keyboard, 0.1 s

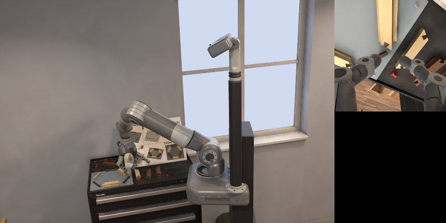R -304 938 1836, 0 100 0, 80 0 61, 33, tips 0 -29 176, 30 124 157, 0 27 178, -30 125 157. Base. Camera 1007, -2 30 95, 100 7 0

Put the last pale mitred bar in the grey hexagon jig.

> d6 w7 e4 x1
